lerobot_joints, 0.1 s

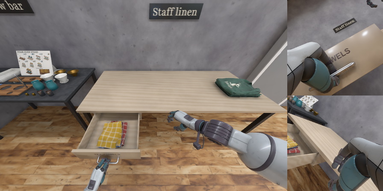R joints 32 68 -34 136 27 -38 38, 553 -190 919, 31 19 -93, 79 49 36, 32, tips 21 32 153, 30 84 154, 6 84 154. L joints 2 53 -48 105 71 58 -39, 409 250 668, 82 -17 -54, -53 11 -84, 0, tips 21 -53 151, 27 -67 154, 7 -61 151. Torso joints 483. Base. Head 0 40. Camera 200 0 1456, 76 0 -64, 0 -100 0
{"right_j1.pos": 32.5, "right_j2.pos": 68.2, "right_j3.pos": -34.1, "right_j4.pos": 135.9, "right_j5.pos": 27.3, "right_j6.pos": -38.3, "right_j7.pos": 37.7, "right_grip.pos": 27, "right_thumb_x.pos": 21.1, "right_thumb_y.pos": 32.1, "right_thumb_z.pos": 153.2, "right_index_x.pos": 29.9, "right_index_y.pos": 84.4, "right_index_z.pos": 154.4, "right_middle_x.pos": 5.8, "right_middle_y.pos": 84.0, "right_middle_z.pos": 154.4, "left_j1.pos": 2.0, "left_j2.pos": 53.5, "left_j3.pos": -48.3, "left_j4.pos": 105.2, "left_j5.pos": 70.7, "left_j6.pos": 58.0, "left_j7.pos": -38.6, "left_grip.pos": 0, "left_thumb_x.pos": 21.3, "left_thumb_y.pos": -53.0, "left_thumb_z.pos": 151.3, "left_index_x.pos": 27.2, "left_index_y.pos": -67.1, "left_index_z.pos": 153.8, "left_middle_x.pos": 6.5, "left_middle_y.pos": -61.1, "left_middle_z.pos": 150.7, "t1.pos": 483.0, "forward.pos": 0.0, "left.pos": 0.0, "turn_left.pos": 0.0, "pan.pos": 0.0, "tilt.pos": 40.1}

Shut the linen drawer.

{"right_j1.pos": 32.4, "right_j2.pos": 68.2, "right_j3.pos": -34.1, "right_j4.pos": 135.9, "right_j5.pos": 27.2, "right_j6.pos": -38.2, "right_j7.pos": 37.7, "right_grip.pos": 27, "right_thumb_x.pos": 21.3, "right_thumb_y.pos": 31.9, "right_thumb_z.pos": 153.2, "right_index_x.pos": 29.9, "right_index_y.pos": 84.4, "right_index_z.pos": 154.4, "right_middle_x.pos": 5.8, "right_middle_y.pos": 84.0, "right_middle_z.pos": 154.3, "left_j1.pos": 2.2, "left_j2.pos": 53.7, "left_j3.pos": -48.1, "left_j4.pos": 105.4, "left_j5.pos": 70.8, "left_j6.pos": 57.7, "left_j7.pos": -38.7, "left_grip.pos": 0, "left_thumb_x.pos": 25.8, "left_thumb_y.pos": -81.4, "left_thumb_z.pos": 137.5, "left_index_x.pos": 28.9, "left_index_y.pos": -45.5, "left_index_z.pos": 143.6, "left_middle_x.pos": 6.7, "left_middle_y.pos": -58.0, "left_middle_z.pos": 149.0, "t1.pos": 483.2, "forward.pos": -0.1, "left.pos": 0.1, "turn_left.pos": 0.0, "pan.pos": 0.1, "tilt.pos": 40.1}
